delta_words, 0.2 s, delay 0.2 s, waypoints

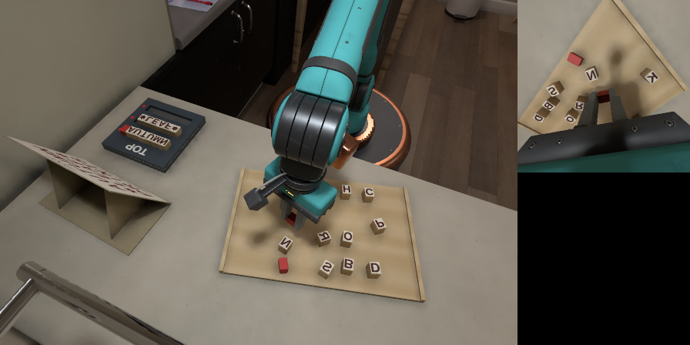R 71 523 303, 0 100 0, -74 0 67, 20. Camera 1363, 1 79 61, 100 -2 0

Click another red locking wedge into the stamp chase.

R left 27 up 15 away 22 cw 5 close 20
